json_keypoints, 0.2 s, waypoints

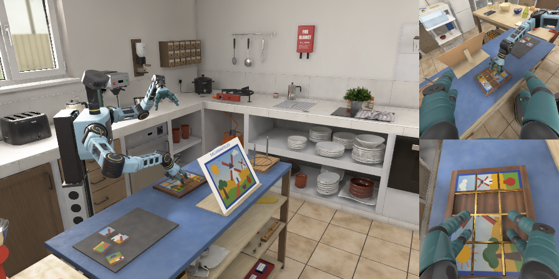R 496 -182 61, 40 44 -81, 66 -75 -8, 62, tips 19 -39 131, 19 39 131, -19 40 131, -19 -40 131. L 465 85 436, 15 -80 -57, -99 -9 -13, 112, tips 19 66 131, 19 -66 131, -19 -66 131, -19 66 131. Base. Camera 389 -1820 848, 17 93 -32, 98 -18 -2
{"right": {"points": [448.4, -234.9, 157.2, 469.3, -152.0, 63.6, 523.5, -213.0, 57.4], "thumb": [18.6, -39.0, 131.2], "index": [18.6, 38.9, 130.8], "middle": [-18.6, 39.6, 130.8], "ring": [-18.6, -39.9, 130.9]}, "left": {"points": [446.3, 181.3, 505.1, 399.6, 78.8, 427.4, 529.6, 90.8, 445.0], "thumb": [18.6, 66.1, 131.0], "index": [18.6, -66.2, 131.0], "middle": [-18.6, -66.2, 131.0], "ring": [-18.6, 66.2, 131.0]}, "base": [0.0, 0.0, 0.000]}

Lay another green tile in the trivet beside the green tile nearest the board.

{"right": {"points": [425.3, -264.2, 177.6, 452.6, -184.9, 82.4, 501.5, -250.9, 77.1], "thumb": [18.6, -39.1, 131.4], "index": [18.6, 39.4, 130.8], "middle": [-18.6, 39.4, 130.9], "ring": [-18.6, -40.6, 130.9]}, "left": {"points": [446.0, 181.0, 505.2, 399.4, 78.5, 427.4, 529.3, 90.5, 445.2]}, "base": [0.1, -0.1, 0.001]}
